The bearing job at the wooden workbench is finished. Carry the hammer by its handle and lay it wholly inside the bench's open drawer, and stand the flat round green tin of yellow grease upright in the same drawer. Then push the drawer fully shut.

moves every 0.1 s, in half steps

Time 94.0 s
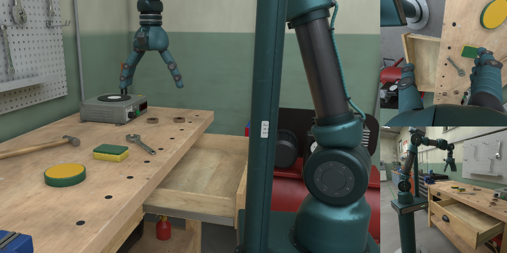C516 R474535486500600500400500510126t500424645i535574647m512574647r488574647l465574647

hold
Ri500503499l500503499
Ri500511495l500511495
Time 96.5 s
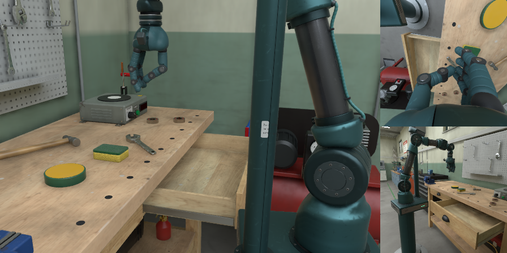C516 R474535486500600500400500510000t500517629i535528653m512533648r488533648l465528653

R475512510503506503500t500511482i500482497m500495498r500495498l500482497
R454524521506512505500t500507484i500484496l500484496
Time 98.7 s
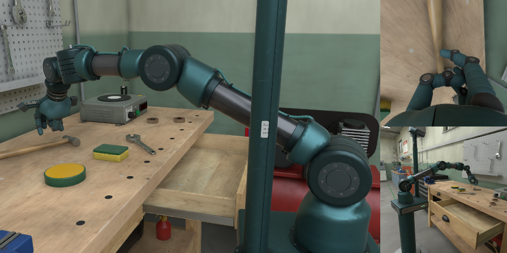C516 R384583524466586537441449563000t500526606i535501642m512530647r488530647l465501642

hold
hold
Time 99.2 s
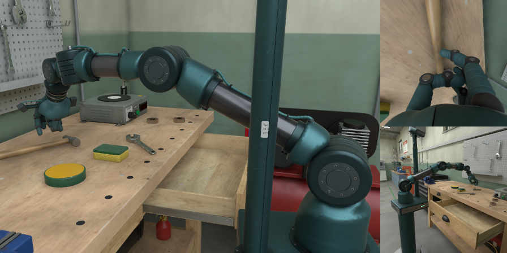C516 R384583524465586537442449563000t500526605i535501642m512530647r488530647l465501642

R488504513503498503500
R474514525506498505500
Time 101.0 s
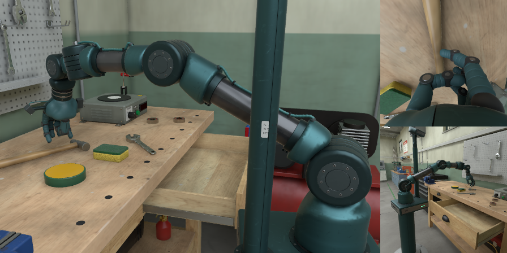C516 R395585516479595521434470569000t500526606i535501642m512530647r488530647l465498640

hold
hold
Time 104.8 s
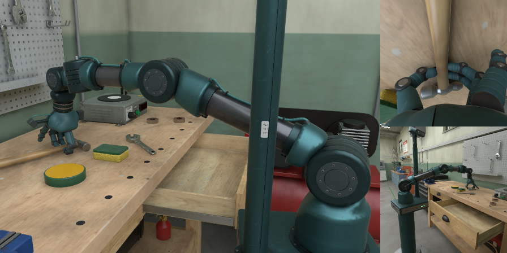C516 R395597518485598514429480568017t500479628i535594636m512514629r488515629l465589640

R505452494i500493504
R512442490t500516491i500493504l500501499
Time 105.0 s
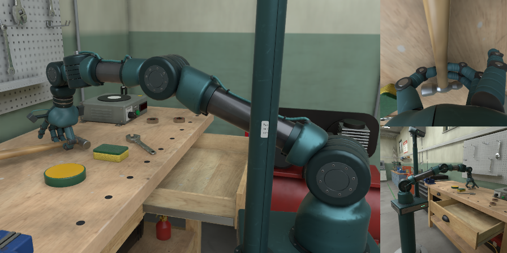C516 R396592517485598514430479568017t500478629i535589639m512513629r488514630l465586642

R519432482i500493504m500489495
R522438479i500493504r500489494
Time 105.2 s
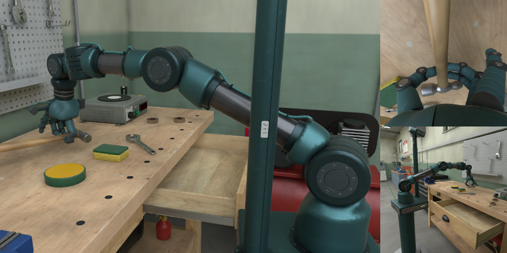C516 R398586515484598514430479568017t500478629i535586641m512513629r488514630l465585643

R518454484i500493504l500504498
R511476491i500493503
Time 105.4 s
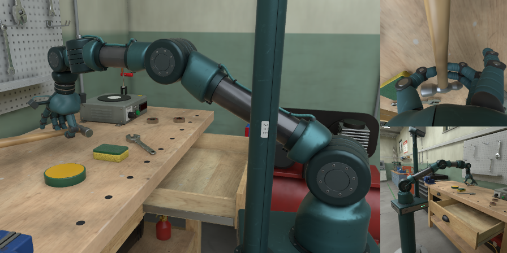C516 R399582514484598514430479568017t500478629i535582643m512513629r488514630l465586642

hold
R501496499
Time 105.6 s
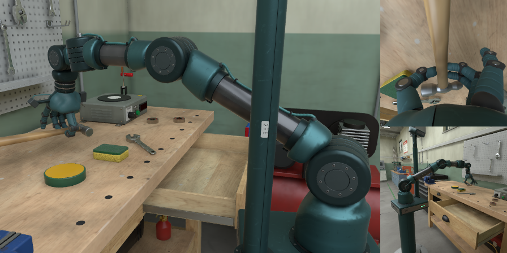C516 R400581514485598514430479568017t500478629i535578645m512513629r488514630l465588641

hold
Rt500516490l500499500
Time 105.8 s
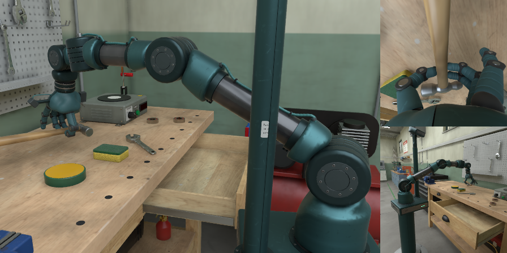C516 R400581514485598514430479568017t500478629i535578645m512513629r488514630l465589640

R503498500
R513496504500498497500l500498501
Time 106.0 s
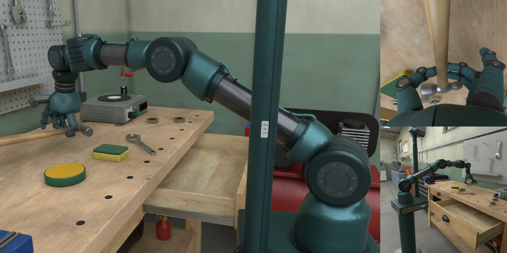C516 R400581514485598514429479568017t500478629i535578645m512513629r488514630l465587641

R527492509501496499500l500496502
R552488517500494500500l500495503
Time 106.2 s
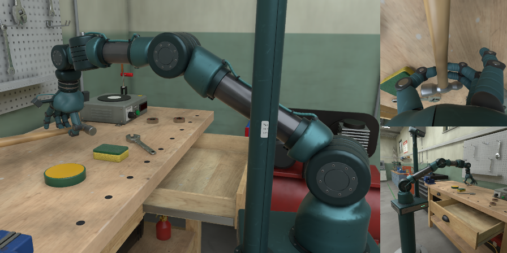C516 R403581515485598514428479566017t500478629i535578645m512513629r488514630l465585642

R575488525500492500500
R595490532500490500500l500496502
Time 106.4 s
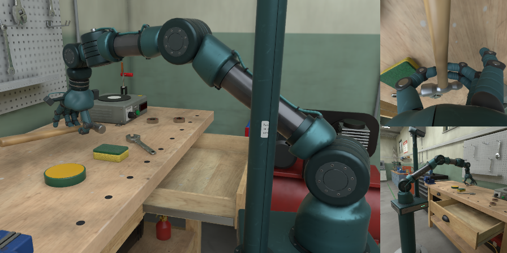C516 R411580518484598514426479564017t500478629i535578645m512513629r488514630l465583643

R605492533499488499500
R611492536499488499500
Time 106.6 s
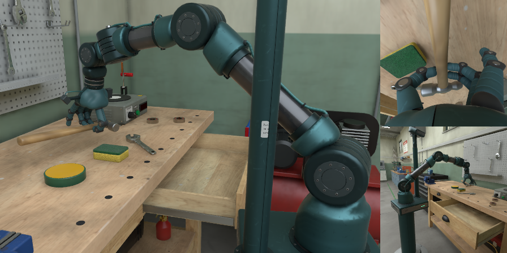C516 R422580521484598513424479561017t500478629i535578645m512513629r488514630l465581644

R611496536499488499500
R611496536500488500500r500489495l500498500
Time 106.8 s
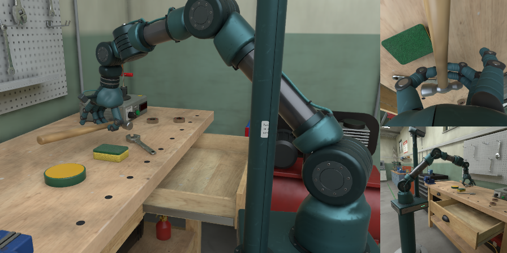C516 R430579523483598512422479559017t500478629i535578645m512513629r488514630l465580644

R611498536501488499500
R609498535501488499500
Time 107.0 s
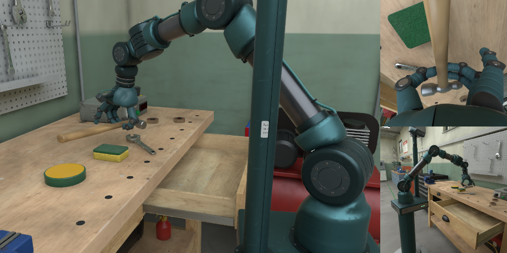C516 R444580528482598512419479554017t500478629i535578645m512513629r488515630l465578645

R611500536500488497500
R611498536499490499500
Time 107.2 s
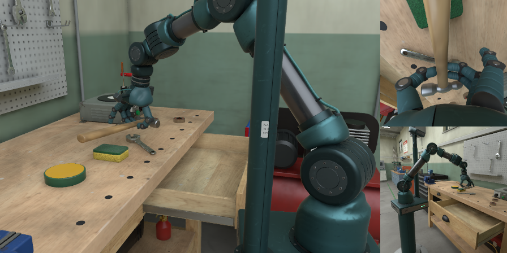C516 R456580531482598511416479551017t500478629i535578645m512513629r488515630l465578644

R606498535499490499500
R608498536500488500500
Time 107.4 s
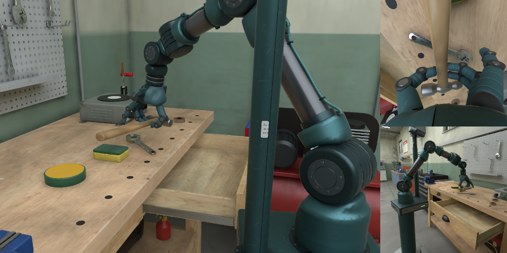C516 R466580535482598510415479548017t500478629i535578645m512513629r488515630l465578644

R609500535501488499500t500517489m500490496l500499501
R609500535500488497500
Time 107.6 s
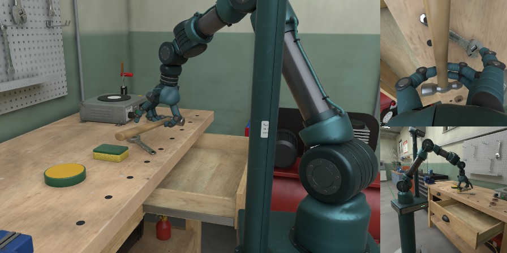C516 R477580538481598509413479544017t500479629i535578645m512514630r488515630l465578645

R609498535500488497500
R608500536499488499500
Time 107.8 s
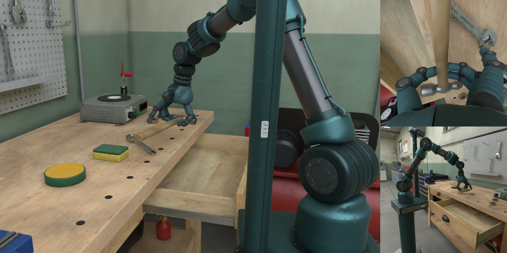C516 R486580541481598509411479541017t500479629i535578645m512514630r488515630l465578645

R609498535500488500500
R608500536501490499500
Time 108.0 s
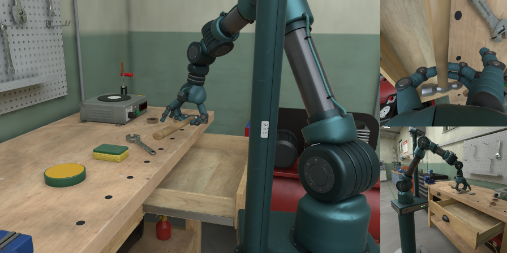C516 R499581545480598507409479536017t500479629i535578645m512514630r488515630l465577645

R609500535501488499500
R606508535500488497500
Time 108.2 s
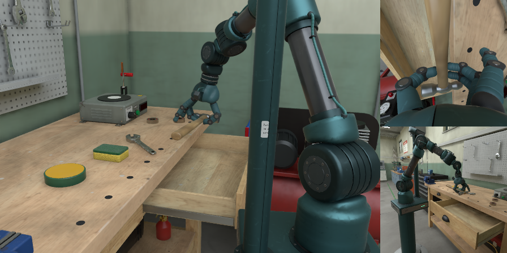C516 R511581549480598507408479532017t500479629i535578645m512514630r488515630l465577645

R602518533499490499500
R586544530499492499500
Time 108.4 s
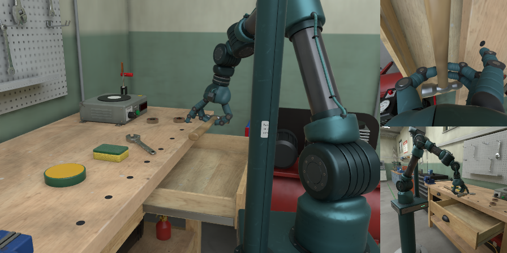C516 R521583552480598506407479529017t500479629i535578645m512514630r488515630l465577645

R566570525501492499500
R535590515
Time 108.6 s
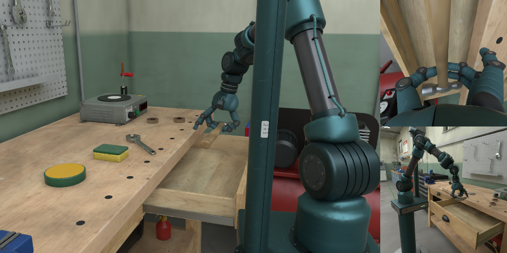C516 R526592554480598505406479527017t500479629i535578645m512514630r488515630l465577645

R515598508
R500600503
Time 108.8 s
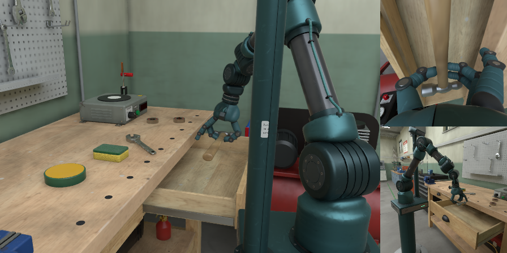C516 R527602555480598505406479526017t500479629i535578645m512514630r488515630l465577645

R496602502
R493600502
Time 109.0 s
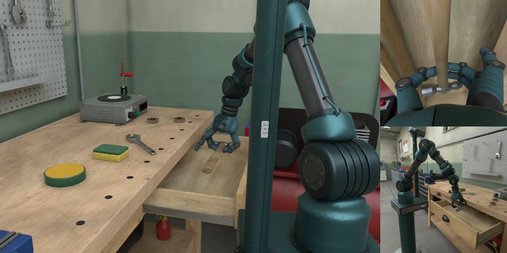C516 R527613555480598505406479526017t500479629i535578645m512514630r488515630l465577645

R493598502
R490592502
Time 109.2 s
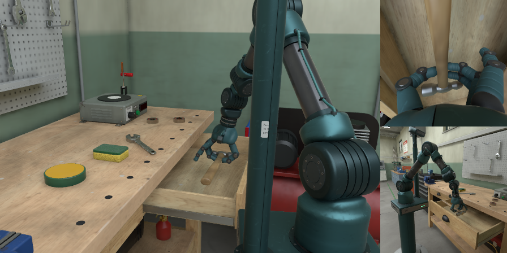C516 R526623555480598505406480527017t500479629i535578645m512514630r488515630l465577645

R489584501
R492564500
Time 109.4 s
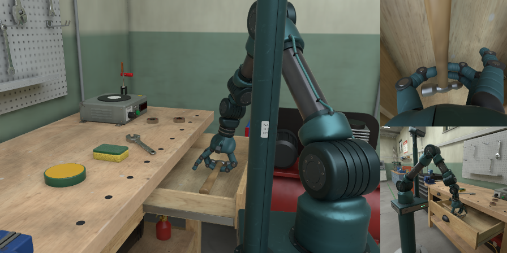C516 R525629555480598505406480527017t500479629i535578645m512514630r488515630l465577645

R496544502
R500528500
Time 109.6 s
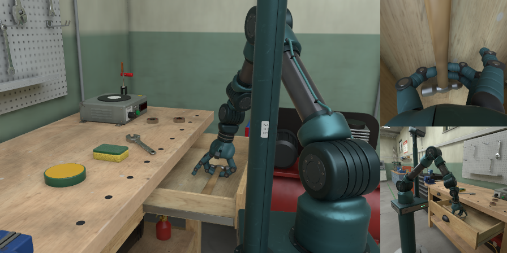C516 R524635555480598506406480527017t500479629i535578645m512514630r488515631l465577645

R500520500
R501512499
